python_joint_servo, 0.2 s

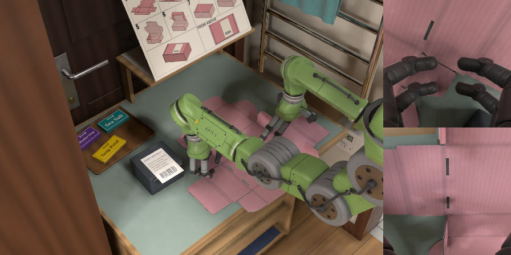R joints -15 0 51 55 50 -134 -25, 523 -75 52, 0 1 -100, -1 100 1, 126, tips 18 -101 127, 18 101 130, -18 102 129, -18 -100 130. L joints 4 27 36 27 52 -120 -26, 596 180 19, -13 -20 -97, -45 89 -13, 22, tips 18 19 131, 18 -19 130, -18 -19 131, -18 19 131. Torso joints 714. Base. Camera -138 783 1140, 57 -42 -71, -62 -78 -4
right.servo_j([-0.269, -0.001, 0.891, 0.964, 0.877, -2.346, -0.435])
right.gripper.move(0.126)
right.move_thumb(0.018, -0.101, 0.127)
right.move_index(0.018, 0.101, 0.130)
right.move_middle(-0.018, 0.102, 0.129)
right.move_ring(-0.018, -0.100, 0.130)
left.servo_j([0.061, 0.467, 0.627, 0.463, 0.909, -2.090, -0.456])
left.gripper.move(0.022)
left.move_thumb(0.018, 0.019, 0.131)
left.move_index(0.018, -0.019, 0.130)
left.move_middle(-0.018, -0.019, 0.131)
left.move_ring(-0.018, 0.019, 0.131)
torso.move(0.714)
base.move(0.000, 0.000, 0.000)

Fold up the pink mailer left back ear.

right.servo_j([-0.269, -0.002, 0.892, 0.964, 0.877, -2.346, -0.435])
right.move_index(0.018, 0.102, 0.128)
right.move_middle(-0.018, 0.102, 0.128)
right.move_ring(-0.018, -0.102, 0.128)
left.servo_j([0.061, 0.485, 0.578, 0.465, 0.880, -2.040, -0.490])
left.move_thumb(0.018, 0.019, 0.130)
left.move_index(0.018, -0.019, 0.131)
